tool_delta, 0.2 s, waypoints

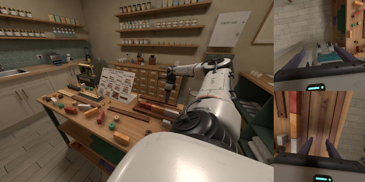R 252 439 635, 0 100 0, 46 0 89, 58. L -299 31 -33, 0 100 0, 46 0 89, 128. Base. Head -63 29. Camera 523, 0 48 88, 100 0 0

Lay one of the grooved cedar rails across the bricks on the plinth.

R500501540500500499500 L500500500
